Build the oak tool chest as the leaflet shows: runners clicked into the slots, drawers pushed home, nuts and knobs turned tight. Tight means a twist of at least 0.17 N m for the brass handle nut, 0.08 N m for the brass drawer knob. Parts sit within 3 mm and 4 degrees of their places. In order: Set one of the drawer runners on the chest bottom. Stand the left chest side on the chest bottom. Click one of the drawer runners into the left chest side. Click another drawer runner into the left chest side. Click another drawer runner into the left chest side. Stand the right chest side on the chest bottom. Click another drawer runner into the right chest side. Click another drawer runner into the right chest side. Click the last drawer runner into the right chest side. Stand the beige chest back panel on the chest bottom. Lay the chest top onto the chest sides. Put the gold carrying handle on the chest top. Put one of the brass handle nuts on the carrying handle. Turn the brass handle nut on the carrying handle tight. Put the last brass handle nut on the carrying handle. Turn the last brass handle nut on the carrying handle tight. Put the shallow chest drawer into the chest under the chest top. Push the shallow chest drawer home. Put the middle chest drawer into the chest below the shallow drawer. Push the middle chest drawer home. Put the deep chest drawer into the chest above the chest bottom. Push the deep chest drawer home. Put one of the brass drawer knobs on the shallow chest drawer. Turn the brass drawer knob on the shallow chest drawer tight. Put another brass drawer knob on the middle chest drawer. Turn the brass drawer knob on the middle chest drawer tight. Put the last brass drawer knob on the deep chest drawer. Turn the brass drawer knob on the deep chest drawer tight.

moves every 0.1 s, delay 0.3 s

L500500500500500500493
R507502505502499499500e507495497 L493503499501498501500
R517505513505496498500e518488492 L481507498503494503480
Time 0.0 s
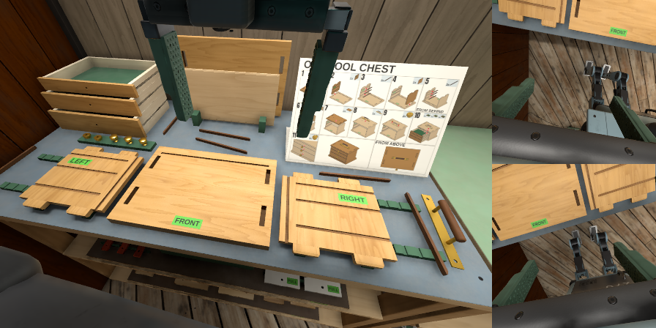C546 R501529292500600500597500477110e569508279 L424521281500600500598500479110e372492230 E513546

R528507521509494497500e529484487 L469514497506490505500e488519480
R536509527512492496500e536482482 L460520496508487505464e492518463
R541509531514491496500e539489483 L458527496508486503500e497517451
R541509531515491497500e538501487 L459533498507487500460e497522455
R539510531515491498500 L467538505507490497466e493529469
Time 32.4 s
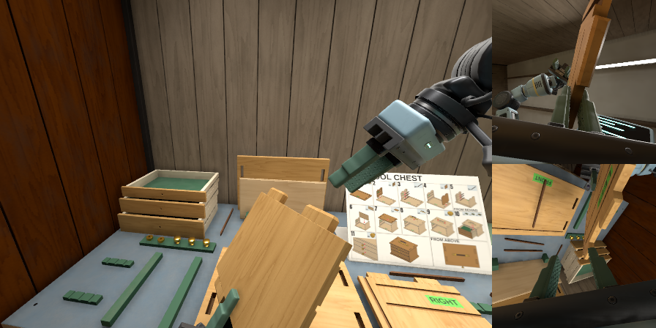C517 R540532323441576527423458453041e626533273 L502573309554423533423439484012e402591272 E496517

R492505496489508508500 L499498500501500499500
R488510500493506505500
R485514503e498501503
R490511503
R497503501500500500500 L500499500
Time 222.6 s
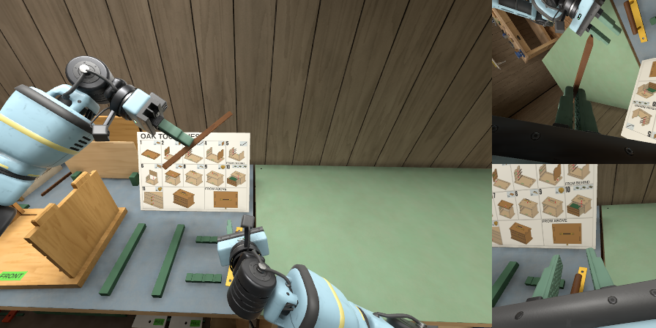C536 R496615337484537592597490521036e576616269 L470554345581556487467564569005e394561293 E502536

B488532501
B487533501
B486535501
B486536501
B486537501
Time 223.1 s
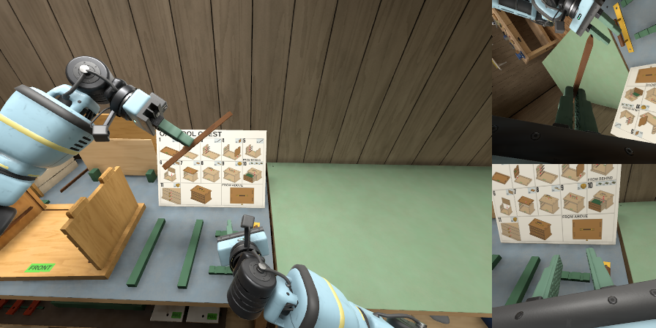C536 R496615338484537592597490521036e576616269 L470554345582556487467564569005e394561293 E502536

B486538501
B485539501
B485539501
B485539501
B485538501
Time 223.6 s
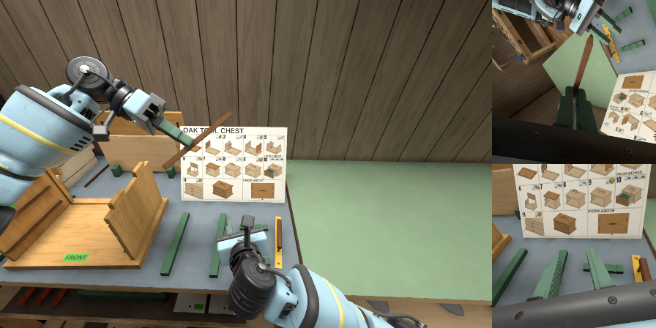C536 R496615338484537592597490521036e576616269 L470554345582556487467564569005e394561293 E502536

B485537500
B486537500
B487536501
B487534501
B487532501
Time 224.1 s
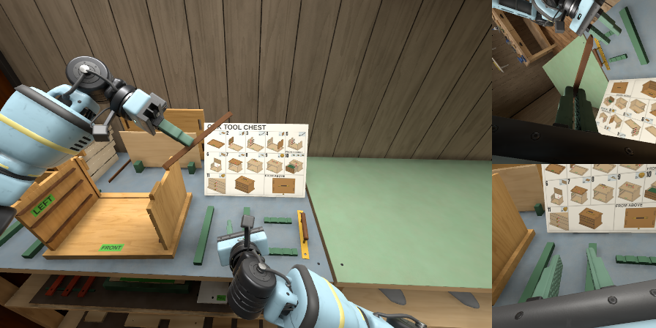C536 R496615338484537592597490521036e576616269 L470554345582556487467564569005e394561293 E502536

B488529501
B490527501
B491525500
B491523500
B492520501
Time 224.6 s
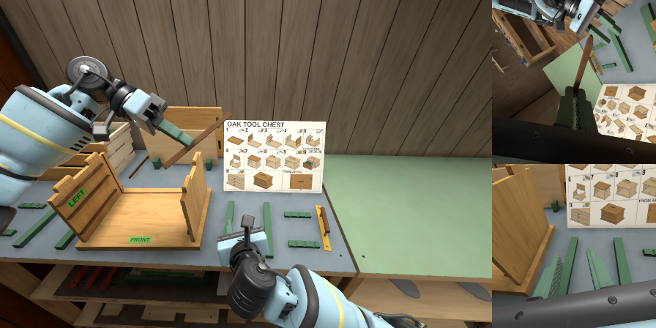C536 R496615338484537592597490521036e576616270 L470554345582556487467564569005e394561293 E502536

B494517501
B495513500
B496510500
B497507500
B499504500
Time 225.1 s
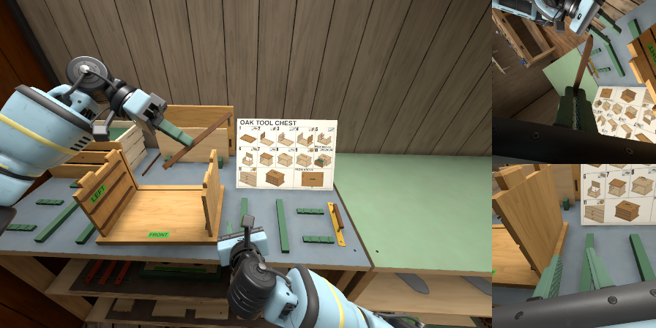C536 R496614338484537592597490521036e577617270 L471554345582556487467564569005e394561294 E502536

hold
hold
hold
hold
hold
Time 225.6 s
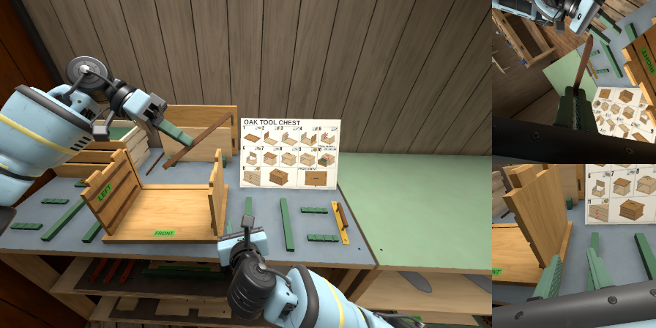C536 R496615338484537592597490521036e576616270 L471554345582556487467564569005e394561293 E502536

hold
hold
R497496500496500500500 L500505501498496498500
R491491500491501500503 L499510501496492496500
R482480501488504501500 L499513500494489494500
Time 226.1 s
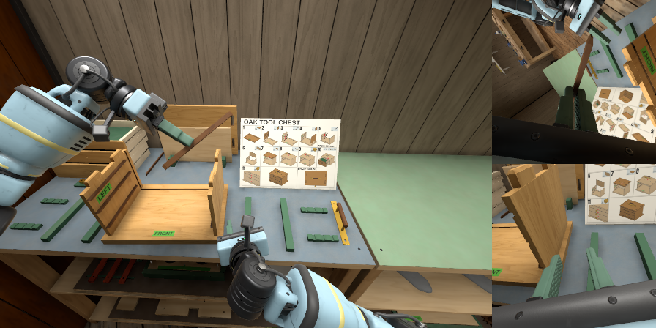C536 R496615338484537592597490521036e576616269 L470554345582556487467564569005e394561293 E502536

R474475500489506502500 L499513498493486492500
R468490495494508503500 L499514496493485491500
R467510491500510504500e460499495 L500514495492486491500
R475520493505511504500e473503491 L500516496492487491500
R485521500508509504500 L499518497492487491500
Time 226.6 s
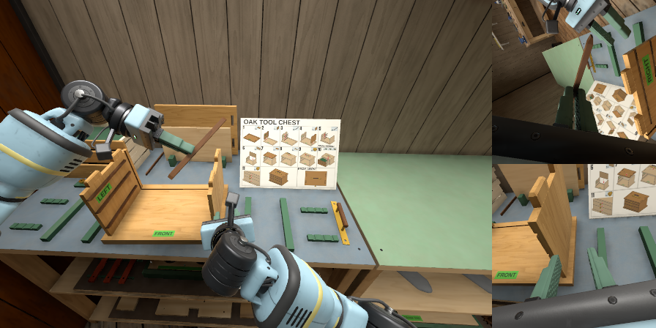C536 R487606337488550586599495516039e563613274 L470560345588547499462573556005e388568287 E502536

R493519511506505502500 L498523500491487490500
R498513518 L497527503491488489500
R500507513501500500500 L495534507491489489500
R501502505 L493539511491490488500
L491542515491491488500
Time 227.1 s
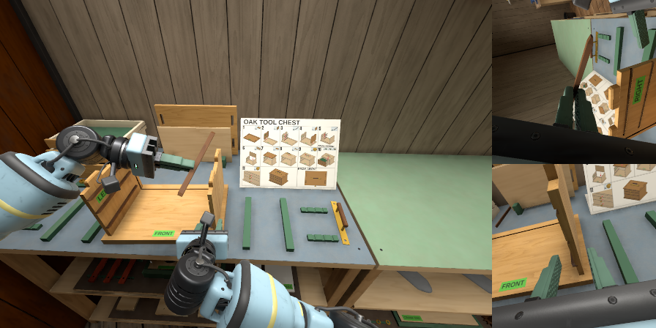C536 R477616338499543590600500501039e549614271 L470571344594532516465587534005e379577275 E502536

L491545518491493488500
L490546521491495488500
L491545521491496488500
L494539520491499488500
L499532519491501489500
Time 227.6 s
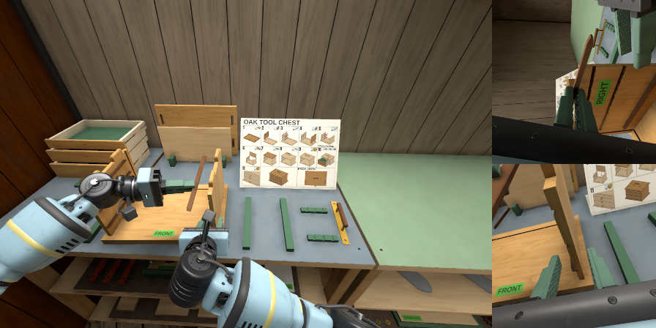C536 R477617341499542591600500501039e550614272 L465594351595514527482597513005e381591266 E502536

L509521517494501493500
L517513514
L513506508
L504502503
hold
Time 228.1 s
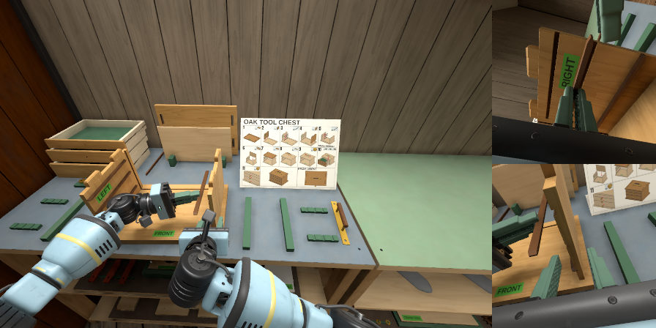C536 R477617341499542591600500501039e550614271 L465611361596500527500600500005e395603270 E502536

hold
R500505506499500502500 L501501501
R500510512499500503493 L503502501500500501500
R500513517 L504502501500499501500
R500512518500500501493 L504502501500499501500
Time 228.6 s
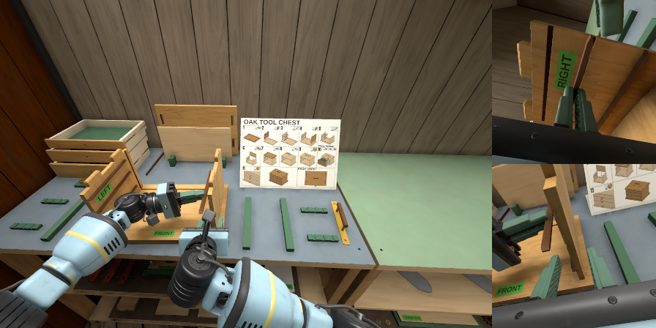C536 R477617341499542591600500501039e550614271 L467612362596500527500600500005e398603273 E502536

R500509516 L504503501500499502500
R500506512500499501500 L504502501
R500503507 L503501501
hold
hold
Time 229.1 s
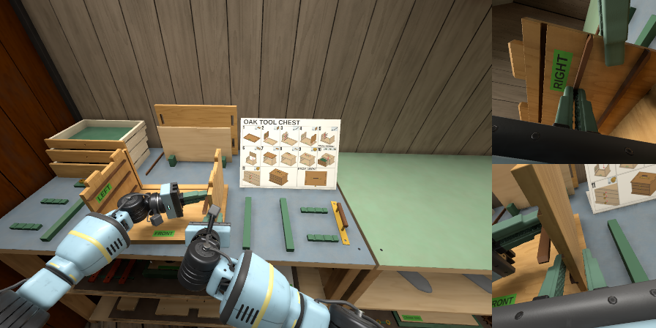C536 R477623350498543590600503501026e549613272 L469613363596503529497600500005e399604273 E502536

hold
hold
R500500500500500500474
hold
hold
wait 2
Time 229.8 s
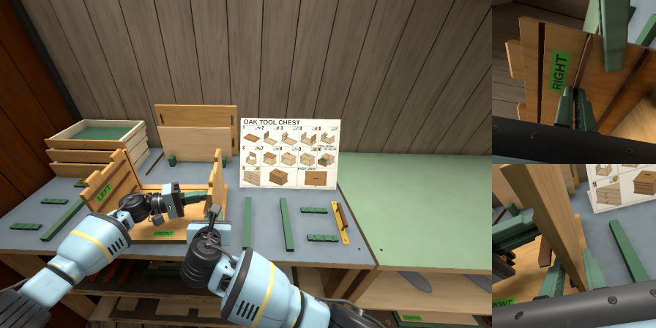C536 R477623351497543590600504502022e549613273 L470614363596503529497600500005e399604273 E502536

hold
L500500499
L502500497500501501500
L504500497
L505500498501501501500
L506501499
L506500500
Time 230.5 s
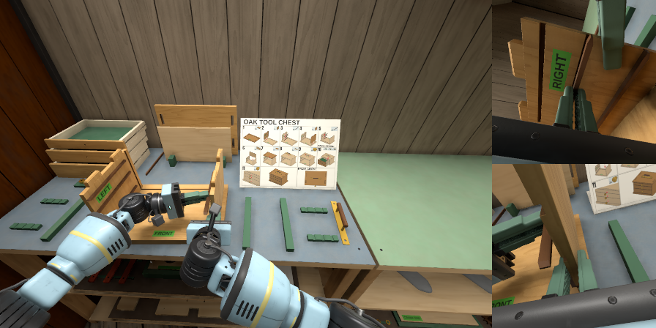C536 R477623351497543590600503501012e549613273 L470614363596504528496600500005e399604273 E502536

L505500501
L504500500
L503500500
L503501500
L503500501
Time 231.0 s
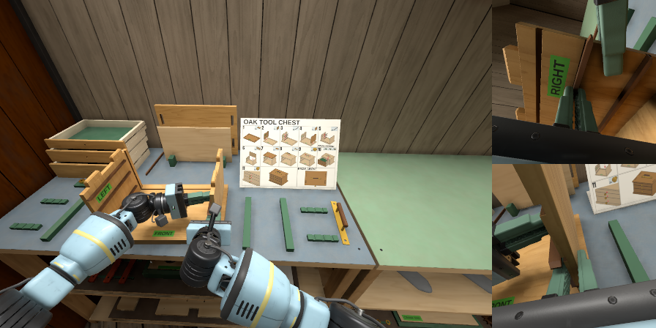C536 R477623351497543590600503501012e549613273 L473614362596504527495600501005e400604273 E502536

L501500503
L501500504
L501500504
L501500503
L502500502
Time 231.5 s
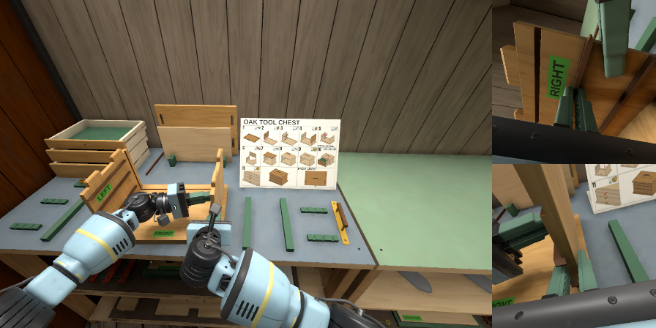C536 R477623351497543590600503501012e549613273 L474614363596504527496600500005e401604274 E502536

R498500500 L503500501
R497500500 L505500500
R496500500 L506500500
R495500500 L508501500
R494500500 L509501499
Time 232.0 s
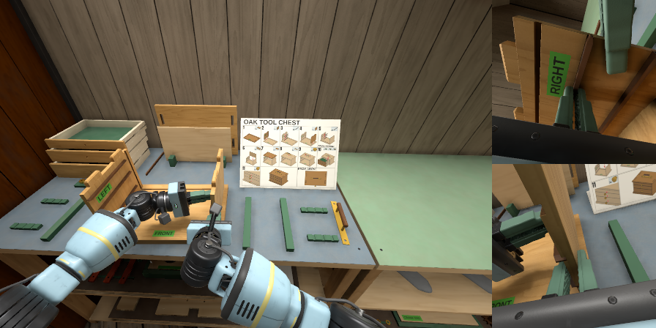C536 R478623351497543590600504501012e549613273 L474614364596504527495600500005e402603275 E502536

R500500500500500500500 L500500500500500500500
hold
hold
hold
hold
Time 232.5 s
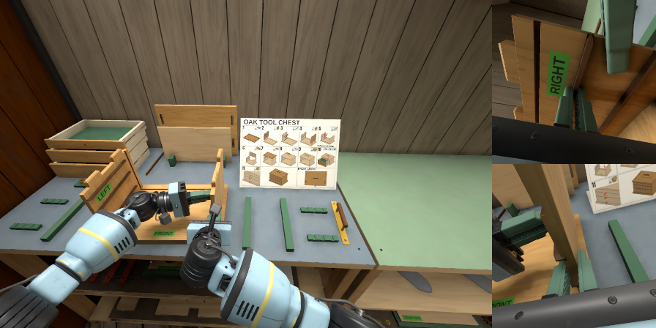C536 R477623351497543590600503501012e549613273 L474614364596504528496600500005e401604275 E502536

hold
L498500499500501500515
L497500499
hold
hold
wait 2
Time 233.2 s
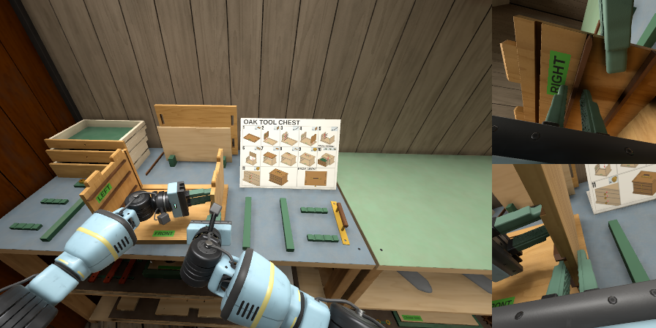C536 R478623351497543590600503501012e549613273 L474614364596504527495600500020e401603275 E502536

hold
R500500500500500500524 L489500498
L478499497500499502500
L478495498499497508500
R499499498 L485489498497496513500
R500495490 L487480499497495515500
R501491479 L486472499497494516500
R503487470499498499500 L483464498496494517500
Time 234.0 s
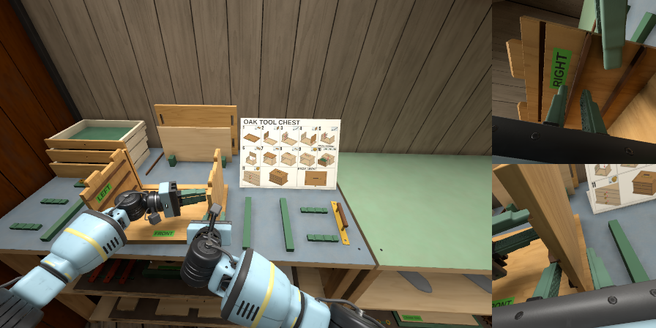C536 R478623351497543590600504501036e549613273 L467613363595509529490600499020e396601273 E502536

R506484465498496499500e512508493 L480460497496495517500
R516486466497494499500e523508494 L478458498496495516500
R526489470497492498500e533508494 L477459498496495516500
R532492474497492498500e539507493 L474461498495495516500
R534493477497492499500e540505493 L472466497494495516500
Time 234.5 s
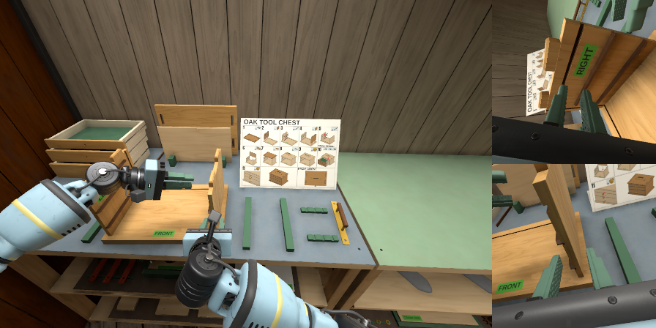C536 R479618339495544589600503505036e553616269 L458596362584539537462592490020e379580273 E502536

R528494481497493499500 L469472497494495516500
R520496485498495499500 L468479497493496516500
R511497493499497499500 L471482497493497512500
L478485497494499507500
L488492498497500503500
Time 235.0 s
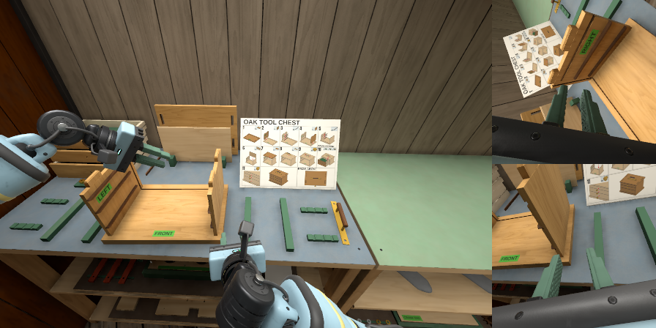C536 R494613324483550585598501519036e572619266 L443576361565565539438575477020e373561274 E502536

L497497500499500501500
R500500500
L501500500
hold
B500501499
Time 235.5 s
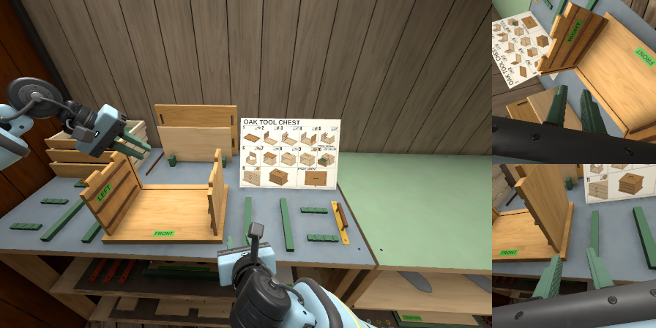C536 R497612323481551584598501522036e575619265 L434570359555576535430565469020e373556275 E502536

B500504497
B500507496
B500509494
B500511492
B500514490
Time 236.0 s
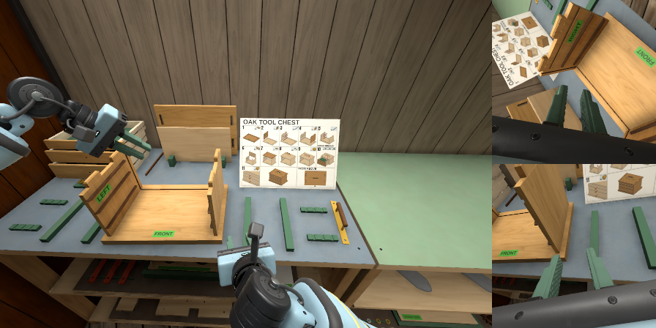C536 R497612323481550584598501522036e575619265 L434570359555576535430565469020e373556275 E502536

B500516488
B500519486
B500521485
B500523483
B500525482
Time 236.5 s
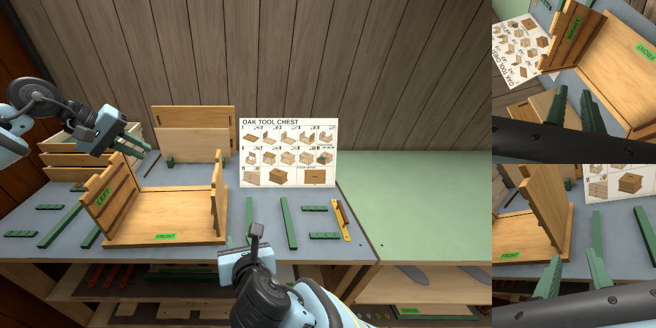C536 R497612323481551584598501522036e576619266 L434570359555576535430565469020e374556274 E502536

B500527480
B500529479
B500531478
B500533477
B500534475
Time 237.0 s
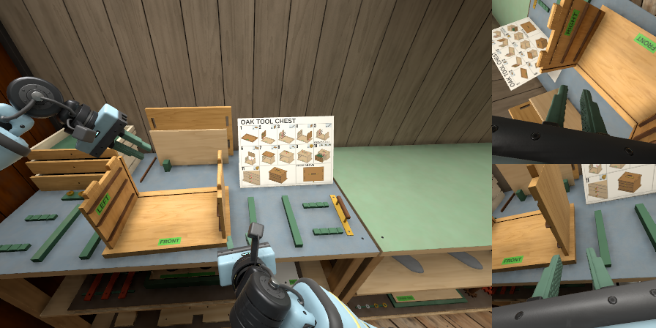C536 R497612323481551584598501522036e576619266 L434570359555576535430565469020e374556274 E502536

B500535474
R500500500 B500536474
B500537473
B501538473
B501538472
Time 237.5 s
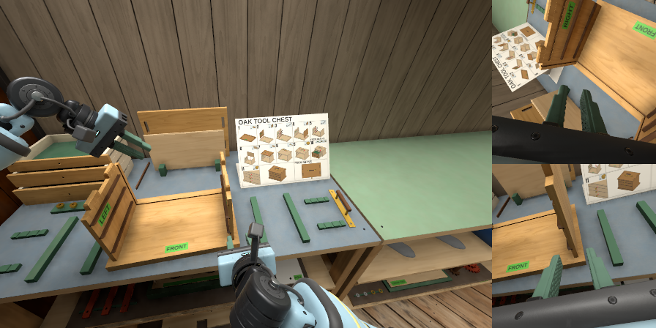C536 R497612323481551584598501522036e577619266 L434570359555576535430565469020e375556274 E502536

B500539471
B500540471
B500540472
B501540472
B501540471
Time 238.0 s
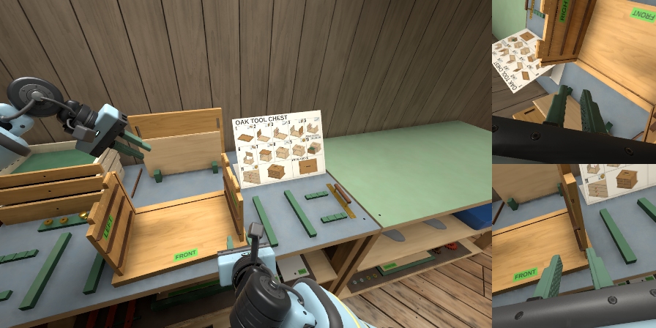C536 R497612323481551584598501522036e577619266 L434570359555576535430565469020e375556273 E502536

B500539471
B500538472
B500538473
B500537473
B501536474
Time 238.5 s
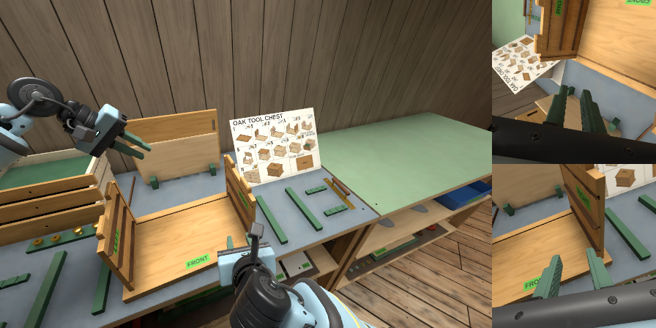C536 R497612323481551584598501522036e577619266 L434570359555576535430565469020e375556273 E502536

B501535475
B500534476
B500532477
B500530478
B500528479
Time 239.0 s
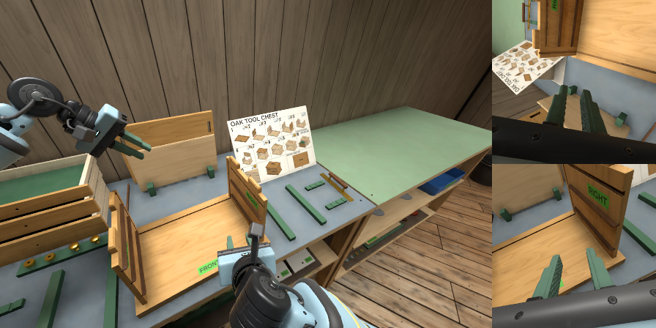C536 R497612323481551584598501522036e577619266 L434570359555576535430565469020e375556274 E502536

B500527480
B500525482
B500523484
B500521485
B500518486
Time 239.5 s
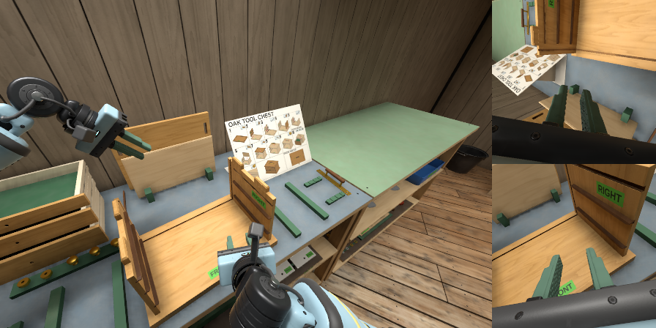C536 R497612323481551584598501522036e576619266 L434570359555576535430565469020e374556274 E502536

B500515488
B500513490
B500511492
B500509494
B500506496
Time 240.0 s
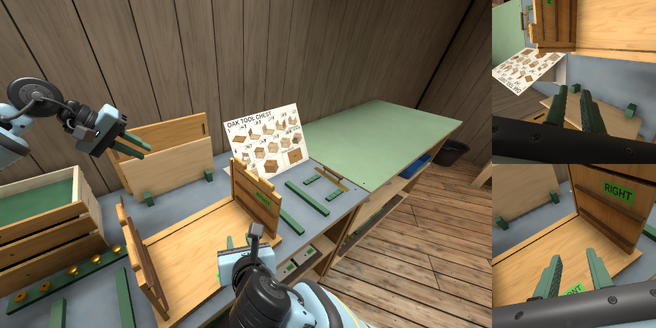C536 R497612323481551584598501522036e576619265 L434570359555576535430565469020e374556274 E502536

B500503498
hold
hold
hold
hold
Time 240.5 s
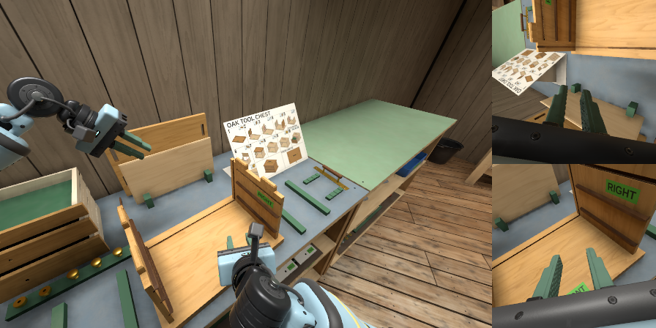C536 R497612323481551584598501522036e575619265 L434570359555576535430565469020e374556275 E502536

E501500
E514497
E541491
E573483
E594478
E595478
E574483
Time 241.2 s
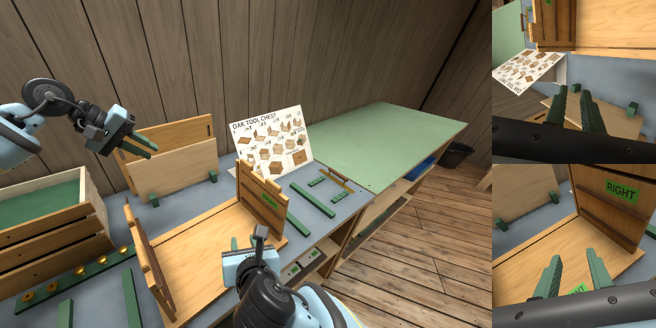C535 R502613323486551585599501516036e577620261 L441570363557576532429565473020e376556282 E505535

hold
hold
hold
hold
hold
